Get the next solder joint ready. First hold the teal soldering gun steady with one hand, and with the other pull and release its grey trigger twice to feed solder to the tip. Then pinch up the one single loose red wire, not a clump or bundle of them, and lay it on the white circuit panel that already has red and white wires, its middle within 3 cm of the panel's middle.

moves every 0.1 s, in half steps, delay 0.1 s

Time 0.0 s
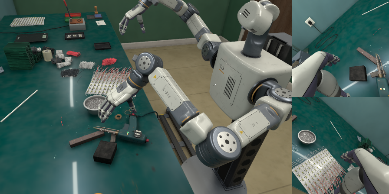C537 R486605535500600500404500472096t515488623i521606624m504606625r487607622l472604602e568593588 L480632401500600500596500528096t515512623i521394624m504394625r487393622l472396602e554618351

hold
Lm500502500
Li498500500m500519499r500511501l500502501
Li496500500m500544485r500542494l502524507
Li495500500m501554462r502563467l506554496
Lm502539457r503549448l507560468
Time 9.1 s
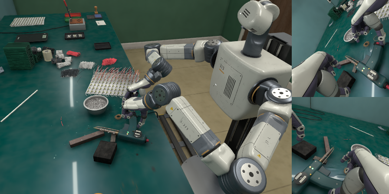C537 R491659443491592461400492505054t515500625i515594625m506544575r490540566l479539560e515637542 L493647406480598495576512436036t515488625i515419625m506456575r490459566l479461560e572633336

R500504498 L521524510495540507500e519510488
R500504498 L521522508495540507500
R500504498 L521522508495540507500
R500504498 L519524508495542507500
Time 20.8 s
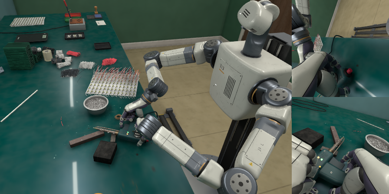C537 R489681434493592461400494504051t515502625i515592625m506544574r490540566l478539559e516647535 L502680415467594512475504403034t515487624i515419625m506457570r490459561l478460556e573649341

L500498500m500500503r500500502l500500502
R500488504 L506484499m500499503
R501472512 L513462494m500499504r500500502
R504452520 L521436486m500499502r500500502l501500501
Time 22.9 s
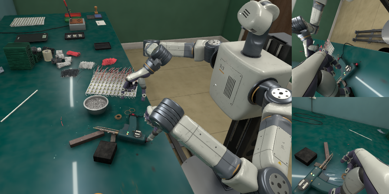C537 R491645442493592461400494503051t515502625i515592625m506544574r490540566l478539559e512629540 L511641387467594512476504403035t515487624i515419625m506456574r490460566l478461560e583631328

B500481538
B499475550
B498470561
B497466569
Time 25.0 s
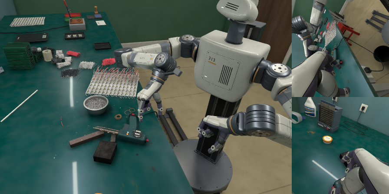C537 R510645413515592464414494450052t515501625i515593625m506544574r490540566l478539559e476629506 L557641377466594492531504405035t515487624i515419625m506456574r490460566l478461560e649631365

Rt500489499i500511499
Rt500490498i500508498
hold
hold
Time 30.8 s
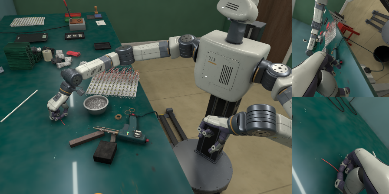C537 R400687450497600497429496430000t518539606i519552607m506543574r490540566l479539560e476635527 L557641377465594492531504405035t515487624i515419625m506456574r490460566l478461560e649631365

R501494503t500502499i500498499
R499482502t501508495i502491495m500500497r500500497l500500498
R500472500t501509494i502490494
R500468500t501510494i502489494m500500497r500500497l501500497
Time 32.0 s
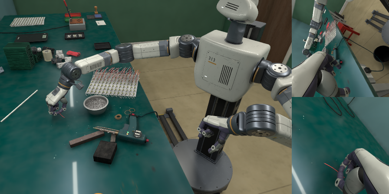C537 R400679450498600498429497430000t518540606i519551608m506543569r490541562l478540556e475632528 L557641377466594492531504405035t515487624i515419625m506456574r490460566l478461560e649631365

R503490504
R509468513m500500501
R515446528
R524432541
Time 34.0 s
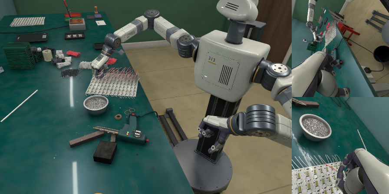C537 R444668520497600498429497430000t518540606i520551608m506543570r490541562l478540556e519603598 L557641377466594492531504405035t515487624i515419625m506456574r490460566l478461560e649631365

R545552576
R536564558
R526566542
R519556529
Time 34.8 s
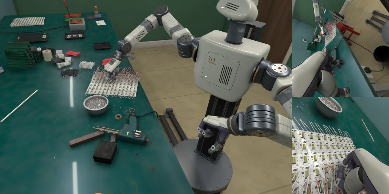C537 R454685537498600498429497430000t518540606i520551608m506543570r490541562l478540556e529601602 L557641377466594492531504405035t515487624i515419625m506456574r490460566l478461560e649631365

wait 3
Rt500501499i500499499
Rt500499500i500501500
Rt500496500i500503500
Rt500494500i500506500
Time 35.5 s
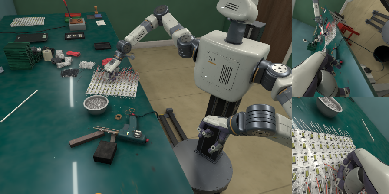C537 R454685537498600498429497430000t518540606i520551608m506543570r490541562l478540556e529601602 L557641377466594492531504405035t515487624i515419625m506456574r490460566l478461560e649631365

Rt499484500i498517500m500500502r500500502l500500501
Rt499486501i498518500m500500503l500500502
Rt499490500i498513500r500500502
Rt499495500m500500502r500500502
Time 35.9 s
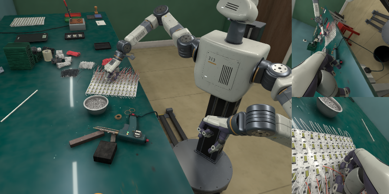C537 R454685537498600498429497430017t517525607i518569608m506543573r490541564l478540558e529601602 L557641377466594492531504405035t515487624i515419625m506456574r490460566l478461560e649631365

Ri499501500l500499501
hold
hold
R500498500l501500501
R500486500
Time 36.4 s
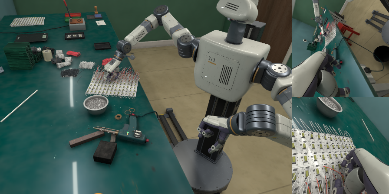C537 R454685537498600498429497430021t517522607i517572608m506543574r490541565l478539559e529601602 L557641377466594492531504405035t515487624i515419625m506456574r490460566l478461560e649631365

R500472500
R500452504
R500438509
R499428520
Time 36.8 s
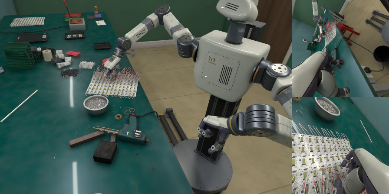C537 R454676538498600498429497430021t517522607i517572608m506543574r490541566l479539560e533599603 L557641377466594492531504405035t515487624i515419625m506456574r490460566l478461560e649631365

R501426530
R500436531e535506511
R500450527
R499472515
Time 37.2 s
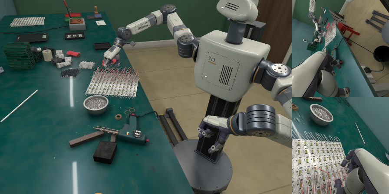C537 R454664544497600498429497430021t517522607i517572608m506543574r490541566l479539560e540600605 L557641377466594492531504405035t515487624i515419625m506456574r490460566l478461560e649631365

hold
hold
hold
hold
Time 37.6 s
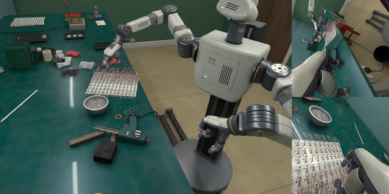C537 R454662544498600498429497430021t517522607i517572608m506543574r490541566l479539560e540600605 L557641377466594492531504405035t515487624i515419625m506456574r490460566l478461560e649631365

hold
hold
hold
hold
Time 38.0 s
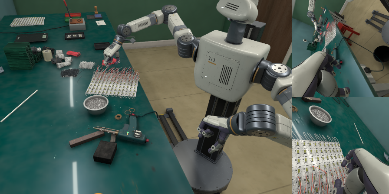C537 R454662544498600498429497430021t517522607i517572608m506543574r490541566l479539560e540600605 L557641377466594492531504405035t515487624i515419625m506456574r490460566l478461560e649631365

hold
hold
hold
hold
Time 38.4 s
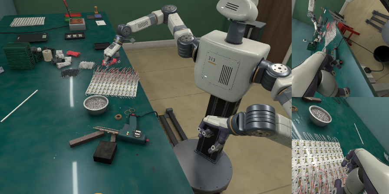C537 R454662544498600498429497430021t517522607i517572608m506543574r490541566l479539560e540600605 L557641377466594492531504405035t515487624i515419625m506456574r490460566l478461560e649631365

done
